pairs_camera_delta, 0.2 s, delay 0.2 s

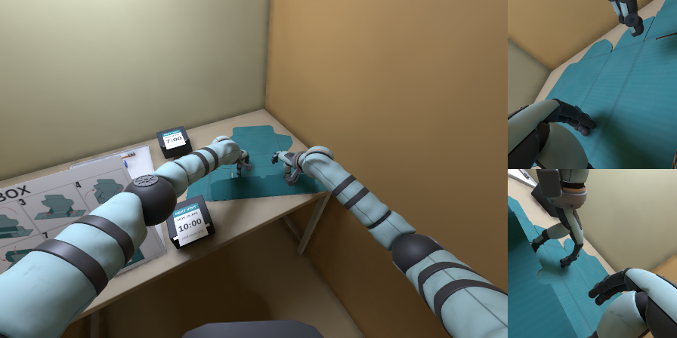R 96 0 715, -13 51 85, -47 -79 40, 60, tips 13 4 105, 18 76 105, 3 77 105. L -45 -2 788, 0 68 73, -32 69 -64, 62, tips 13 -2 104, 18 -77 106, 4 -76 105. Base. Head -2 40. Camera 1382, 0 -69 -72

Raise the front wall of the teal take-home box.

R: position x=+32 y=+6 z=-58 rotation rx=-6.5 ry=-4.3 rz=-4.4 grip=-5 thumb thumb_x=+0 thumb_y=+5 thumb_z=+0 index index_x=+0 index_y=+0 index_z=+0 middle middle_x=+0 middle_y=+1 middle_z=+0 | L: position x=-1 y=+9 z=+8 rotation rx=+0.2 ry=+0.1 rz=-0.1 grip=+4 thumb thumb_x=+2 thumb_y=+3 thumb_z=+0 index index_x=+0 index_y=+0 index_z=+0 middle middle_x=+0 middle_y=+0 middle_z=+1 | base forward=+0 left=+0 turn_left=+0.0
